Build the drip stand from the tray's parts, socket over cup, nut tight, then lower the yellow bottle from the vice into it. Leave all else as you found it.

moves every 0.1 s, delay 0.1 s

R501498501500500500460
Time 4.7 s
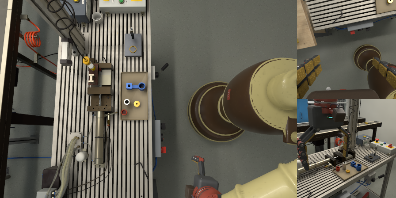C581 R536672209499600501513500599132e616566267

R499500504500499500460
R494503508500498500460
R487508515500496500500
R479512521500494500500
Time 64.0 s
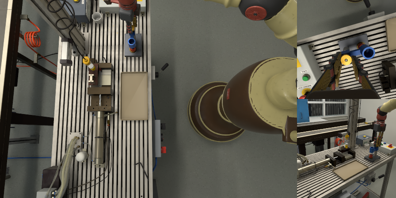C581 R478712370499600501480501402029e570604330

hold
hold
hold
hold
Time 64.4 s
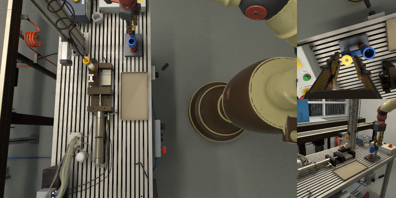C581 R479712371499600501480501402038e570604330

hold
R501498499500477500500
R501498499500454500500
R501499499500442500500
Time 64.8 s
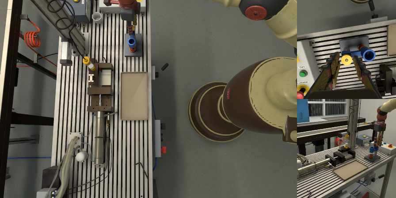C581 R478712371499600501501501400038e570604330

R502498499501442500500
R502498499501441500500
R501497499500441500500
R501498499500441500500
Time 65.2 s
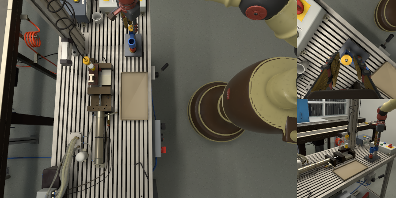C581 R479712371499600501575501434038e570604330

R501499499501442500500
R502499499501442500500
R501498499500442500500
R501498499500441500500
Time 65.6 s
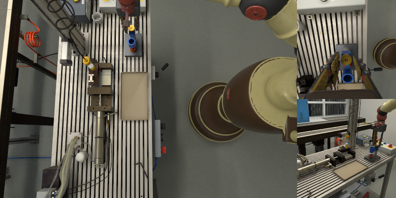C581 R479712371499600501599501511038e570604330

R501498499501441500500
R502498499501442500500
R501498499501442500500
R501498499500442500500
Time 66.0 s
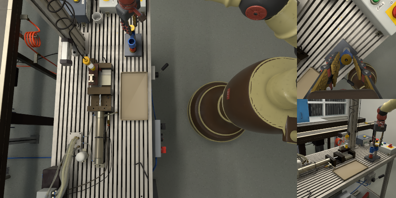C581 R479712371499600501559500581038e570604330

R501498499500441500500
R501498499501441500500
R501498499501441500500
R501498499501442500500
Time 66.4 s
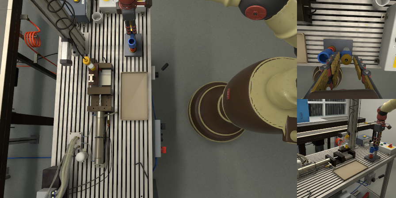C581 R479712371499600501479499598038e570604330

R501498499501442500500
R502498499501442500500
R501498499500441500500
R501498499500441500500
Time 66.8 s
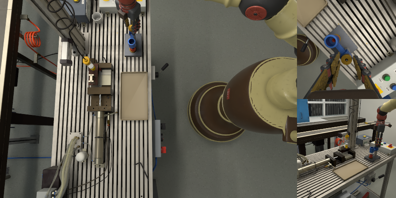C581 R479712371499600501414499551038e570604330

R501499499500442500500
R501498499501442500500
R502498499501441501462
R501498499501441501500
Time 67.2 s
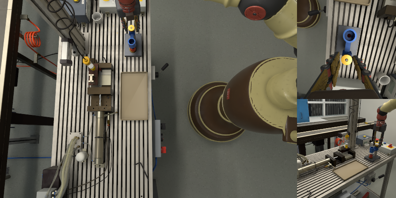C581 R478712371499600501405500470038e569604330

R502498499500446500500
R501498499500465500500
R501498499500486500500
hold
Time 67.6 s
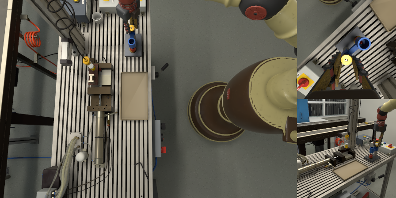C581 R478712370499600501440500420028e570604330

hold
hold
hold
R502498500500523500500
R502498500500546500500
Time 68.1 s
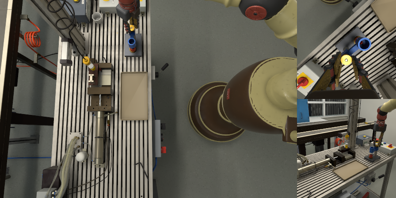C581 R478712370499600501441500420028e570604330

R502498500500558500500
R502498500499559500500
R502498499499560500500
R502498499499560500500
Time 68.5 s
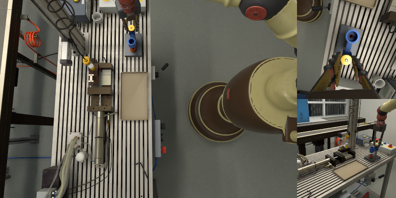C581 R478712370499600501402499479028e570604330

R502498499500559500500
R502498499500559500500
R502498499499559500500
R502498499499559500500
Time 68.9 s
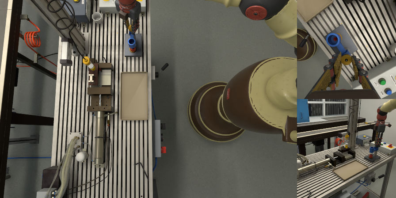C581 R478712371499600501419498558028e570603330

R502498499499560500500
R502498499499560500500
R502498499499559500500
R502498499499559500500
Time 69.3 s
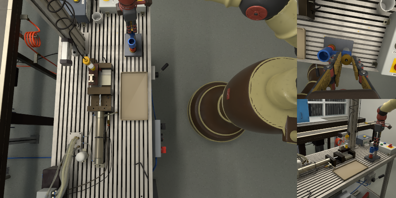C581 R478712371499600502489498599028e570603329

R502498499498559500500
R502498499498560500500
R502498499499560501500
R502498499500559501500
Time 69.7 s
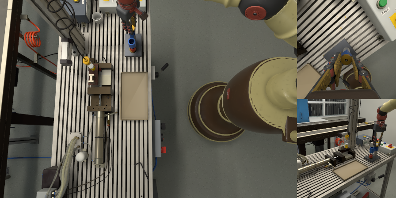C581 R478712371499600501566500575028e570604330

R501498499499559500500
R501498499499559500500
R501497499499559500500
R501497499500559500500
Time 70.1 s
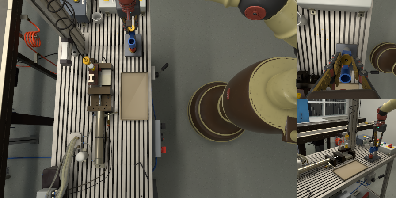C581 R479712371499600500600501501028e569604330

R501497499500559500500
R501497499500559500500
R501497499500558500500
R501497499500558500500
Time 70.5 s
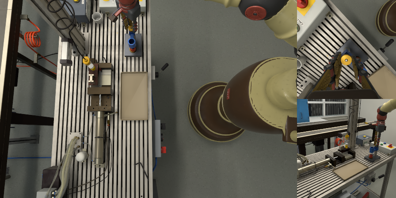C581 R479712371499600501568501426027e570604330

R501497500499559500500
R501497500499555501514
R501497500500535501510
R501497500500514500500
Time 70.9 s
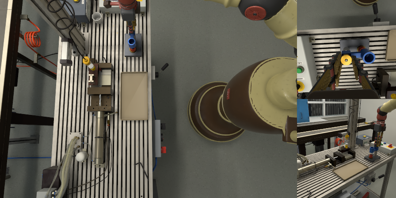C581 R479712370499600501493501400027e570604330

hold
Re494502501
hold
hold
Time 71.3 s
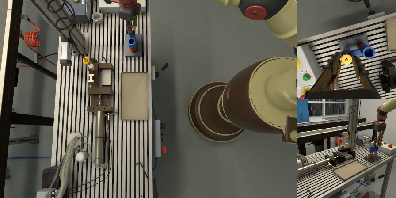C581 R478712371499600501480501402036e569604330

hold
hold
hold
R502498499500477500500
R502498499501454500500
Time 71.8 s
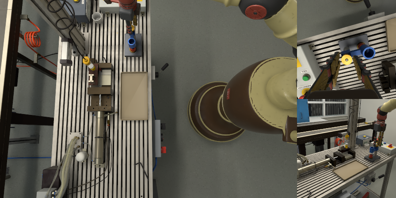C581 R478712371499600501483501401038e569603330

R501498499501442500500
R501498498501442500500
R501498499500442500500
R501498499500441500500
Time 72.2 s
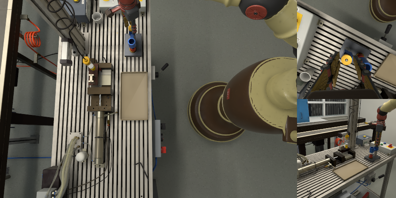C581 R479712371499600501559501419038e569603330

R501498499500441500500
R501498499501442500500
R501498499501442500500
R501498499501441500500
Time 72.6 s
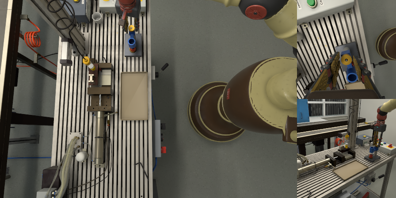C581 R478712371499600501599501490038e569603330

R501498499500441500500
R502498499500442500500
R502498499501442500500
R501498499501442500500
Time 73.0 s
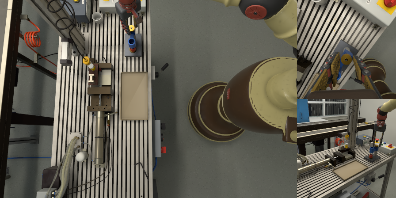C581 R479712371499600501574500567038e569603330

R501498499501442500500
R501499499500441500500
R501499499500441500500
R501498499501442500500
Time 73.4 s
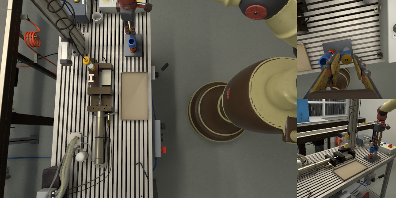C581 R479712370499600501500499600038e569603330

R501498499501442500500
R501498499501442500500
R501498499501441500500
R501498499500441500500
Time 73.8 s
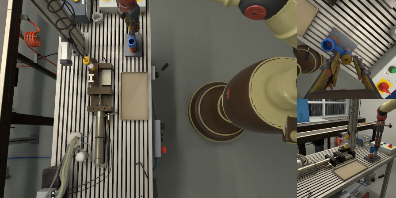C581 R479712371499600501426499568038e569604330

R501498499500442500500
R502498500501442500500
R502498499501442501500
R501498498500441500462
